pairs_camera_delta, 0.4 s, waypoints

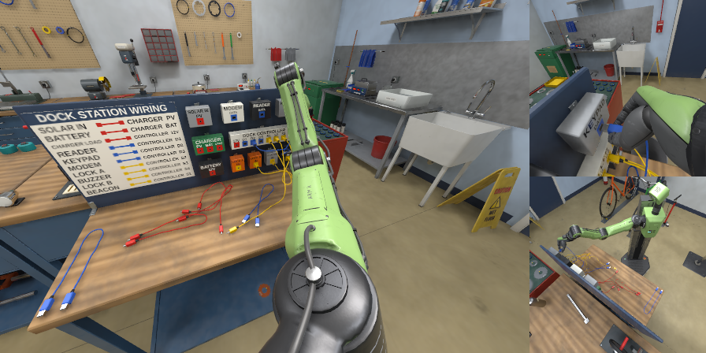R 114 -271 756, -26 32 91, 93 -15 32, 4, tips 16 32 124, 16 58 126, 7 45 62, -10 43 56. Base. Head -60 36. Camera 552, 0 -81 -58

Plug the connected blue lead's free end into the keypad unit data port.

position x=-2 y=-2 z=+4 rotation rx=+1.0 ry=-0.6 rz=+0.1 grip=-4 thumb thumb_x=+2 thumb_y=+15 thumb_z=-4 index index_x=+2 index_y=-14 index_z=-5 middle middle_x=+0 middle_y=+0 middle_z=+0 ring ring_x=+0 ring_y=+0 ring_z=+0 | base forward=+0 left=+0 turn_left=+0.0
